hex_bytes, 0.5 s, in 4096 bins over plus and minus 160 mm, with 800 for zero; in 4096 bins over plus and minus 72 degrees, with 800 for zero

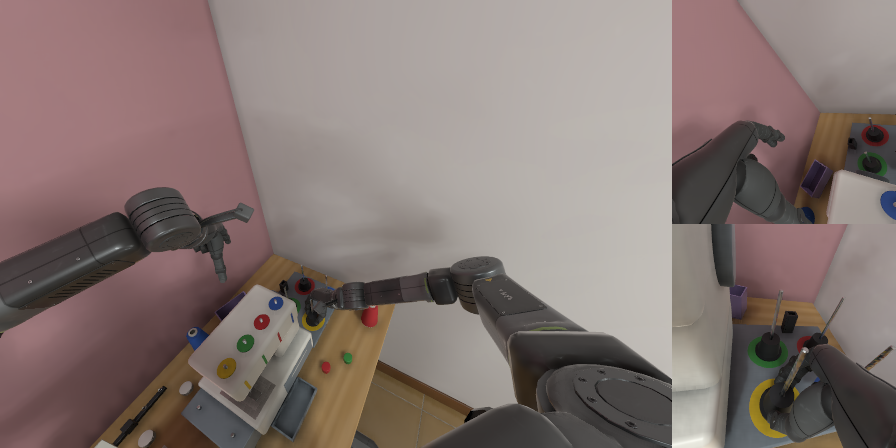R -77 729 386, -32 92 -21, -56 0 83, 29, tips 15 23 125, 24 67 126, 6 69 125, -10 43 56, -22 42 51. L -262 393 349, 0 100 0, 33 0 -94, 96, tips 15 12 123, 23 -106 124, 6 -106 125, -10 -40 66, -21 -39 59. Base. Camera 778, 0 64 77, 100 0 0

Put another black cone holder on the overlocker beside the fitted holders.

8008008008008008009067EF70882680F8C981A80189580E8037F08117FA7F480D800800800800800800000800800800800800800800800800800800800800800800800800800
